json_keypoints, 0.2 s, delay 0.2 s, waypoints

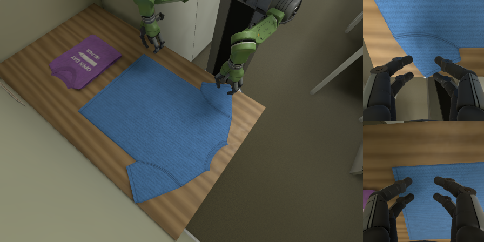R 364 -223 878, 0 0 -100, -4 100 0, 40, tips 18 -28 146, 18 28 147, -18 28 147, -18 -27 147. L 304 198 864, 0 0 -100, 3 -100 0, 40, tips 18 28 147, 18 -28 147, -18 -28 147, -18 28 147. Base. Camera 823 369 1576, -32 -27 -91, -67 75 1
{"right": {"points": [365.0, -223.9, 997.5, 365.4, -253.2, 877.4, 363.3, -193.6, 877.7], "thumb": [18.4, -28.1, 146.3], "index": [18.4, 27.5, 146.5], "middle": [-18.4, 27.5, 146.5], "ring": [-18.4, -27.5, 146.5]}, "left": {"points": [303.9, 198.1, 983.6, 305.0, 168.3, 863.6, 302.9, 228.3, 863.7], "thumb": [18.4, 28.1, 146.9], "index": [18.4, -27.9, 146.5], "middle": [-18.4, -27.9, 146.5], "ring": [-18.4, 27.9, 146.5]}, "base": [0.0, 0.0, 0.000]}

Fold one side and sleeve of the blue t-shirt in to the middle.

{"right": {"points": [371.3, -228.7, 991.5, 363.6, -258.6, 871.7, 360.9, -198.7, 872.0], "thumb": [18.4, -27.5, 145.9], "index": [18.4, 27.9, 146.6], "middle": [-18.4, 27.9, 146.6], "ring": [-18.4, -27.9, 146.6]}, "left": {"points": [299.9, 195.4, 978.8, 299.1, 165.4, 858.8, 295.1, 225.2, 858.8], "thumb": [18.4, 27.6, 146.3], "index": [18.4, -28.4, 146.6], "middle": [-18.4, -28.4, 146.6], "ring": [-18.4, 28.3, 146.6]}}
